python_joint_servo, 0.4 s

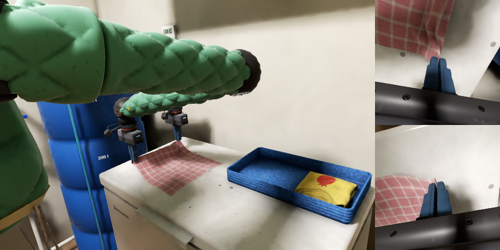R joints 80 6 -106 103 -105 75 -80, 565 221 71, 0 0 -100, 0 100 0, 2. L joints 87 40 -111 92 -94 67 -127, 822 225 71, 0 0 -100, 0 100 0, 2. Torso joints 823. Base. Camera 54 -635 504, 66 68 -31, 69 -72 -10
right.servo_j([1.398, 0.103, -1.858, 1.795, -1.824, 1.315, -1.392])
right.gripper.move(0.002)
left.servo_j([1.515, 0.703, -1.938, 1.607, -1.644, 1.167, -2.214])
left.gripper.move(0.002)
torso.move(0.823)
base.move(0.000, 0.000, 0.000)

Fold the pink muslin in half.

right.servo_j([1.442, 0.131, -1.826, 1.850, -1.781, 1.348, -1.383])
right.gripper.move(0.005)
left.servo_j([1.562, 0.699, -1.922, 1.635, -1.613, 1.212, -2.197])
left.gripper.move(0.005)
torso.move(0.827)
